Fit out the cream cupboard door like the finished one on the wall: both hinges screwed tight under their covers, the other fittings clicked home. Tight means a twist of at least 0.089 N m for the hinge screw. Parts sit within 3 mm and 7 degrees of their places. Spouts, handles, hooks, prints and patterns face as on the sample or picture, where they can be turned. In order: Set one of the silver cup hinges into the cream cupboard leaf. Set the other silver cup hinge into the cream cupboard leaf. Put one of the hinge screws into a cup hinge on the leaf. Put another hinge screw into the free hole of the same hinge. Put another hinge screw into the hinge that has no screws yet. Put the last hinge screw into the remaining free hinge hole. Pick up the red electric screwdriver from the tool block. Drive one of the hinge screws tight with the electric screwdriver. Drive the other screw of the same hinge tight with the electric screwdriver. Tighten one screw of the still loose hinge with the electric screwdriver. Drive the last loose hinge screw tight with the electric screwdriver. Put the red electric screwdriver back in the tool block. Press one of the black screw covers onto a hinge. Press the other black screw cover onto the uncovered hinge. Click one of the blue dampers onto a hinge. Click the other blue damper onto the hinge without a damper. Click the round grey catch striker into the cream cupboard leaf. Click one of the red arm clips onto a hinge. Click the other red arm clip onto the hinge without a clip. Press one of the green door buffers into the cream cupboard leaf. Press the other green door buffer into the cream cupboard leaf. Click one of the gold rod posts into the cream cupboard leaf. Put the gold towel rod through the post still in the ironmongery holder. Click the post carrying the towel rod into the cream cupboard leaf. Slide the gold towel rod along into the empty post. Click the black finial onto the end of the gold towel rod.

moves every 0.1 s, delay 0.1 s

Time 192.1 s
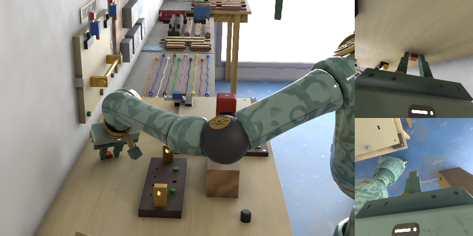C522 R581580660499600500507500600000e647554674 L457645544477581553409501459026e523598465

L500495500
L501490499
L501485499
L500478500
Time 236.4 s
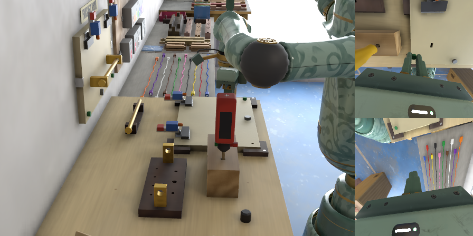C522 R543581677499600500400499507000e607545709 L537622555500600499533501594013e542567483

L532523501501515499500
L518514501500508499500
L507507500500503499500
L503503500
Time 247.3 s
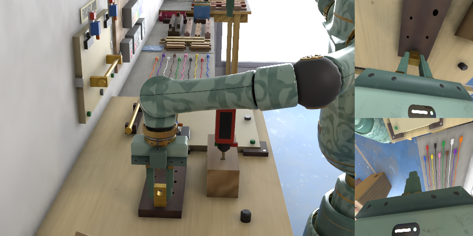C522 R543581677499600500400499507000e607545709 L491637480500600501600500493026e560568460

L501483500
L501478505
L501476512
L502477526
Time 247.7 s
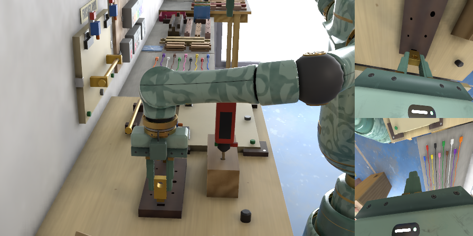C522 R543581677499600500400499507000e607545709 L491631481500600501600500493026e560565459

L502479539e491486510
L503481551
L504483559
L506486562
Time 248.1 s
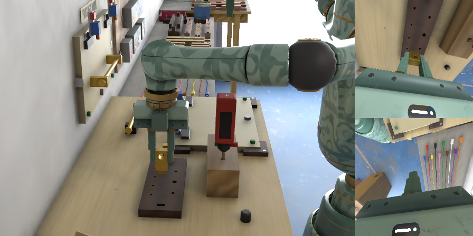C522 R543581677499600500400499507000e607545709 L492622497500600500600500493026e557560464

L507487561
L511491561
L515494561
L518497561
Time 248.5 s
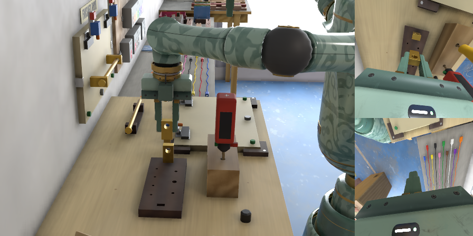C522 R543581677499600500400499507000e607545709 L496616524501600500600499493026e548557474

L519499561
L520500561
L520499560
L520499560
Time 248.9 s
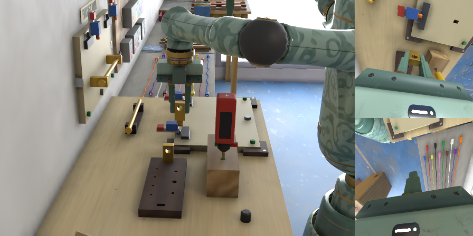C522 R543581677499600500400499507000e607545709 L504616551501600499600499493026e540556488

L520499561
L520500561501500500500
L521500560
L523503558
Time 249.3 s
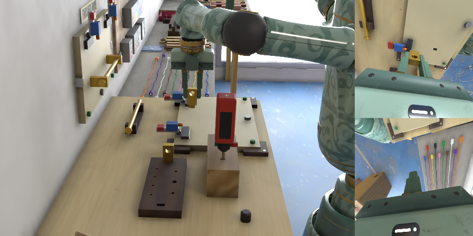C522 R543581677499600500400499507000e607545709 L512616577501600499600499493026e535556509

L526506557
L529509555
L531512553
L531514551
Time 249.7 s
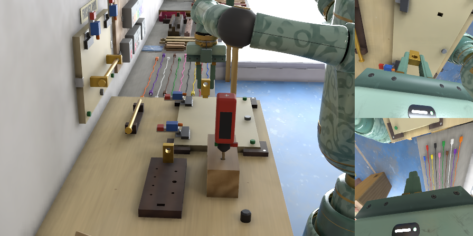C522 R543581677499600500400499507000e607545709 L522618600501600499600499493026e534559531

L529514548
L524514537
L516512526
L508508513
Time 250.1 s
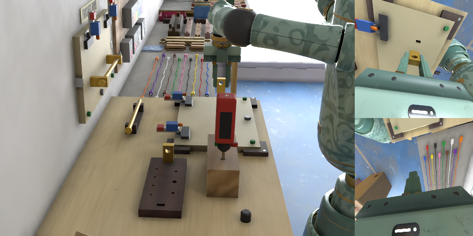C522 R543581677499600500400499507000e607545709 L536625623501600499600499493026e539563551

L503504505
hold
L500500500
hold
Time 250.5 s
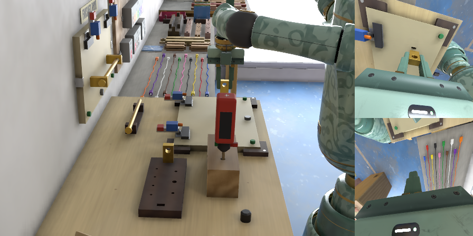C522 R543581677499600500400499507000e607545709 L539628627501600500600499493026e541565554

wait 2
L500502499
L500505499
L501510499
L501514500500499500500
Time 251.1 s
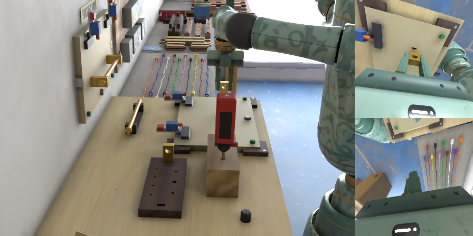C522 R543581677499600500400499507000e607545709 L538629627501600500600499493026e541566554

L501514500
L500512500
L500510499
L500508499
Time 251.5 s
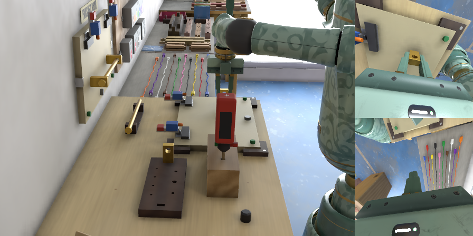C522 R543581677499600500400499507000e607545709 L538635627501600500600499494026e541570555

L501507500
L501507500
L501510500
L501512500
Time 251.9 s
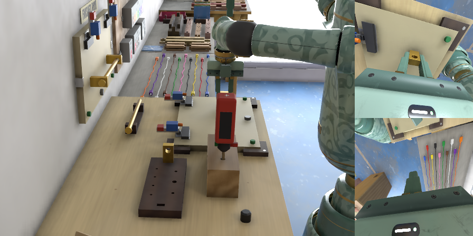C522 R544581677499600500400499507000e607545709 L538637627501600500600499494026e541571555

L501514500
hold
L501515500
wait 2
L501511500
L501507500
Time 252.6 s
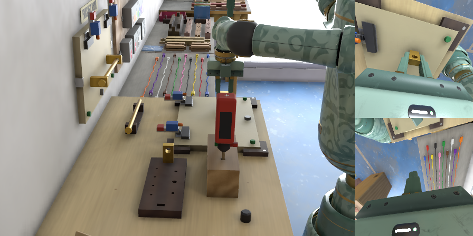C522 R544581677499600500400499507000e607545709 L538637627501600500600499494026e541571555

L501503500
L501500500500500499513
hold
L500499500
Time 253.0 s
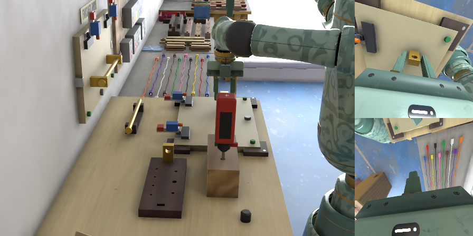C522 R543581677499600500400499507000e607545709 L539637627502600500600498494039e541571555

hold
hold
L501498499
L501495499
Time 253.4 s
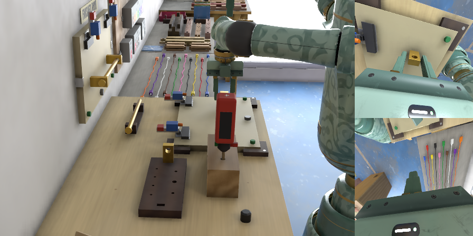C522 R543581677499600500400499507000e607545709 L538637627502600500600498494039e541571555

L500487500
L501479500e500491499
L508474499
L517474497
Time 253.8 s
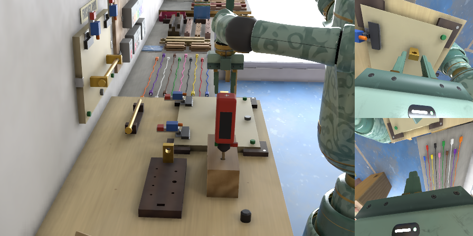C522 R543581677499600500400499507000e607544709 L539630626502600500600498494039e541568554

L533480495
L548486492
L557492491
L560496490
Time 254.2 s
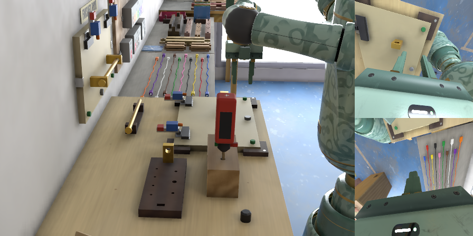C522 R543581677499600500400499507000e607544709 L555622624501600500600499494039e541562553

L551500492
L537503494
L521504497e502508506
L508503499
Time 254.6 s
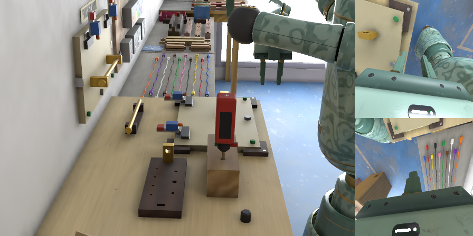C522 R543581677499600500400499507000e607544709 L574623621501600499600499494039e542562555

L502502499
hold
L501500500
hold
hold
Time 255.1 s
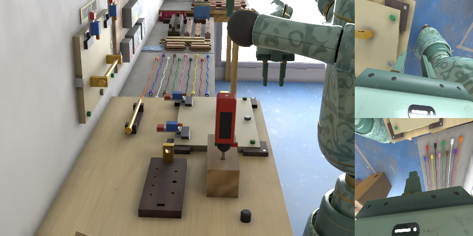C522 R543581677499600500400499507000e607545709 L575623621501600499600499494039e542564556

hold
B500504505
B500516519
B500531537
B499543551
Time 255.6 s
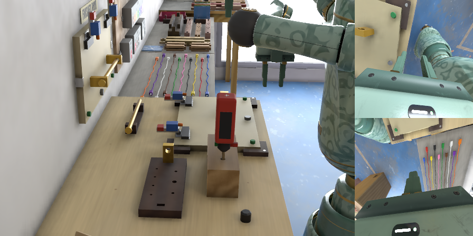C522 R541581674499600499400499504000e603545706 L574623618501600499600499496039e542564551

B498547556
B499543551
B499532538
B500517519
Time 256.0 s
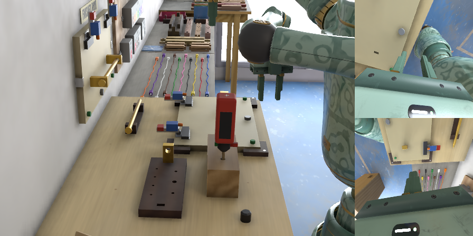C522 R525581635499600500401499488000e581545679 L567623585501600500599499512039e546564516

B501510512
B504517522
B507531539
B509541552
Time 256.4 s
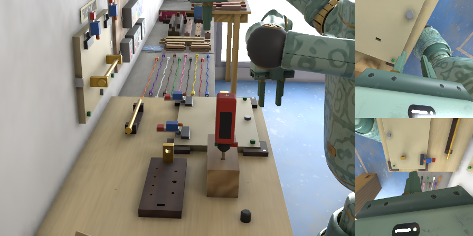C522 R521581625499600499401499484000e573545668 L565623577501600499599499517039e548564503

B509544555
B508539549
B505528535
B502513516
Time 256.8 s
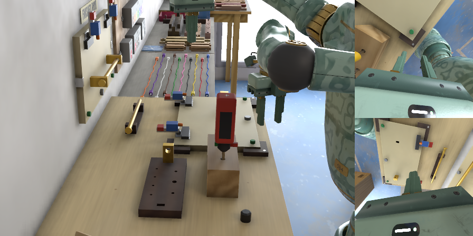C522 R508581582499600500406499467000e554545638 L560623543502600500594499534039e554564471

hold
hold
hold
hold
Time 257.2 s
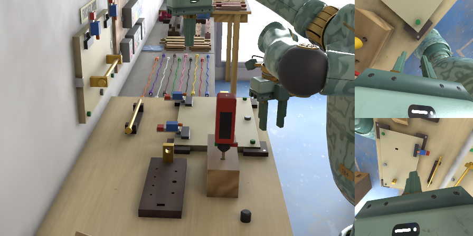C522 R507581577499600499407499465000e551545632 L560623539501600500593499536039e556564466

hold
hold
hold
hold
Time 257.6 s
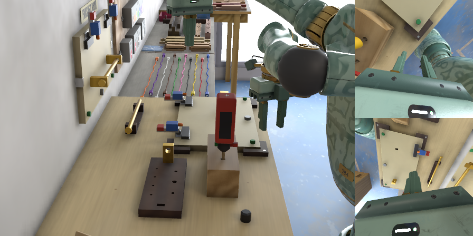C522 R507581576499600500407499464000e551545632 L560623538501600500593499536039e556564466

hold
R499502501500501500500 L501498497
R495507503500502501510 L500496492
R486518507500504503508 L499492478
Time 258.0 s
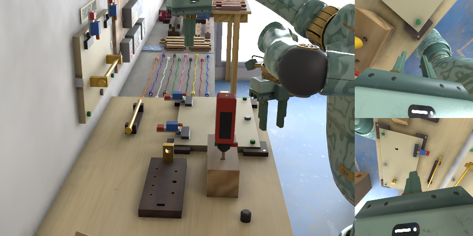C522 R507581576499600500406499465000e551545632 L560623538501600500593499536039e556564465

R477529512500507504513 L499487464
R469540516500511506500 L499482451
R464547519500513507508 L499479442
R461550521500513508500 L499477438
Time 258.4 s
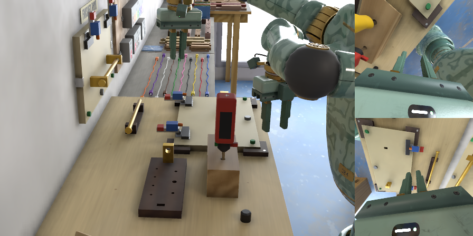C522 R497594581493600500403493475013e550551634 L559618523501600500593499536039e557560450

R460551521500513509507 L499477438
R461551521499513509500 L499477437e529487441
R464548520498512508503 L499477437e534490444
R471540516498510506500 L499477437
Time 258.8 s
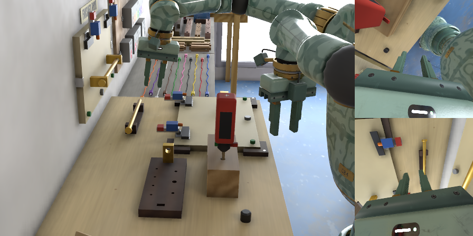C522 R480616591482598502402482494027e547560634 L558608496501600501593499536039e568554424

R479531511499507505500 L499477437
R489518506500504504500 L500476437
R496507502 L500476437
R499501500 L499476437499500500500
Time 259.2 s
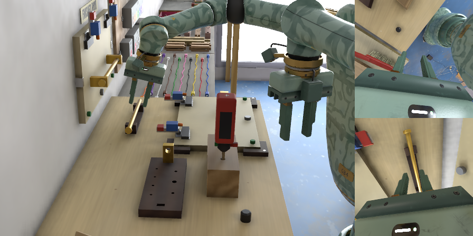C522 R470630596477597502403477505030e545566632 L558599472501600501593499536039e587549402

R500501500 L499477437
L498477437
L498477437
L499478439
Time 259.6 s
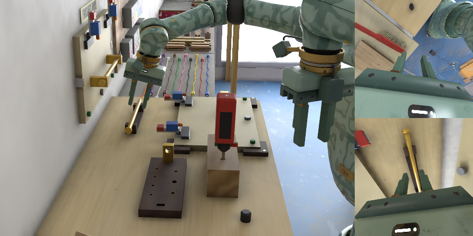C522 R470631596476597502403475506030e545566632 L557589445501600501593499536039e608547391

L499481443
L499487454
L500493467
L500498482
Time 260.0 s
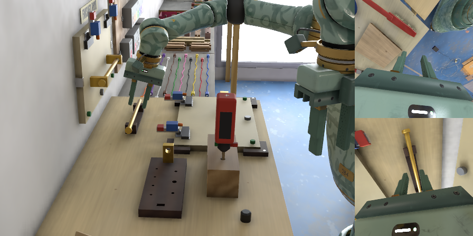C522 R470631596475597502403475506030e545566632 L557580418501600502593499536039e620546388

L499500493
hold
L500500499
hold
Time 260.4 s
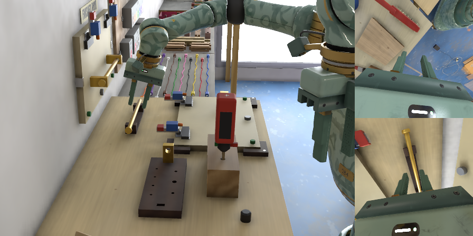C522 R470631596475597502403475506030e545566632 L556580414501600501593499536039e621546388

hold
R499502500
R498506501500501500500
R496514501
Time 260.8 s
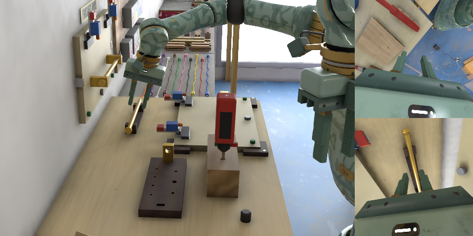C522 R470632596475597502403475506030e545567632 L556580413501600501593499536039e621546388

R494521501499501500500
R494522501
R495518501
R497511501
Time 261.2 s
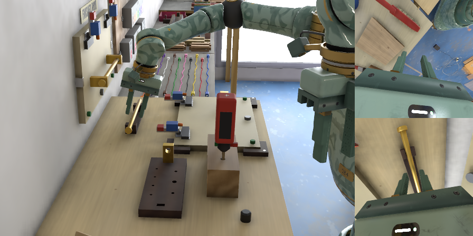C522 R467640596476597502403476507030e542570630 L556580413501600501593499536039e621546388

R499505500
R500502500
hold
hold
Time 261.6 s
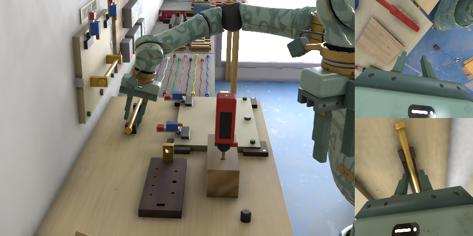C522 R466643596476597502403476507030e542571629 L556580413501600501593499536039e621546388

R501499500500500500470
hold
hold
hold
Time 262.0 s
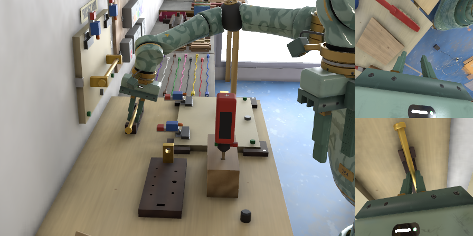C522 R466643596476597502403476507010e542571629 L556580413501600501593499536039e621546388

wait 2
R501498500
R501495500
R503489500
R505482499
R506475495
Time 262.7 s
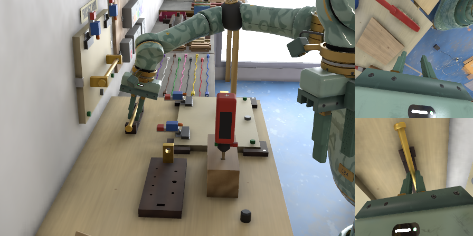C522 R467641596476597502403476507010e542570630 L556580413501600501593499536039e621546388

R508471489
R509470476500500498500e497483495
R510470463500500497500
R510471452500500497500 L501500500
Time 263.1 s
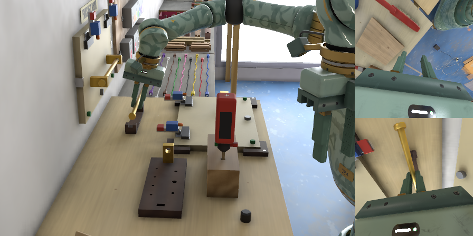C522 R470630591476597502403476507010e543565630 L556580413501600501593499536039e621546388

R510473445500500496500
R511479442500500496500
R512486440500500496500
R512493438499500496500
